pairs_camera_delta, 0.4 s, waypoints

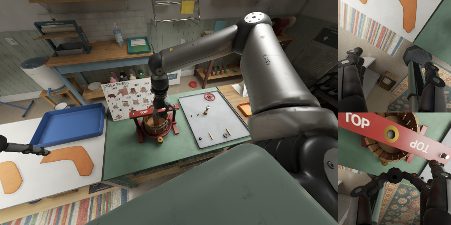R -41 8 655, -1 60 80, 78 -50 38, 28, tips 0 -23 144, 23 78 145, 0 22 146, -23 82 144. L -481 161 342, -17 70 69, 77 -34 54, 126, tips 0 76 145, 23 -74 147, 0 -74 147, -23 -74 147. Base. Head -24 52. Camera 1593, 1 -61 -79

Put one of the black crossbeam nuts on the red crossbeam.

R: position x=-136 y=-18 z=-1 rotation rx=+0.7 ry=-15.0 rz=-19.5 grip=-15 thumb thumb_x=+0 thumb_y=+18 thumb_z=-7 index index_x=+0 index_y=+0 index_z=+0 middle middle_x=+0 middle_y=-27 middle_z=-12 ring ring_x=+0 ring_y=+0 ring_z=+0 | L: position x=-1 y=+0 z=+0 | base forward=+0 left=+0 turn_left=+0.0
